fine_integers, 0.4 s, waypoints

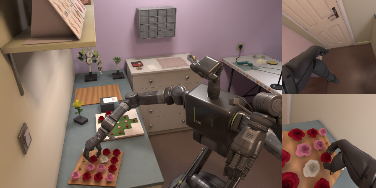R 623 -390 47, 9 -3 -100, 97 -22 9, 36, tips 15 20 124, 24 72 126, 6 72 125, -10 40 61, -21 39 56. L 454 330 420, 0 0 -100, -100 0 0, 96, tips 15 12 123, 21 -106 124, 4 -106 125, -13 -107 122, -28 -104 102. Base. Camera 1027 518 973, -58 -66 -48, -75 67 -3
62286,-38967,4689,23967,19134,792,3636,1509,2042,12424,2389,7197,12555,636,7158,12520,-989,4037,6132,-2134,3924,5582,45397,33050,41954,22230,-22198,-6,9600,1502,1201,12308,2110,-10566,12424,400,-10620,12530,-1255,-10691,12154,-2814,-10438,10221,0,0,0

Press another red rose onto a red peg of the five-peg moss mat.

62278,-38943,6494,23982,19151,754,2319,1598,2831,12298,2299,6579,12406,634,6763,12425,-992,4092,6012,-2130,4025,5501,45443,33015,41955,22236,-22205,0,9600,1502,1201,12308,2110,-10566,12423,400,-10620,12530,-1255,-10691,12154,-2814,-10438,10222,-1,0,1
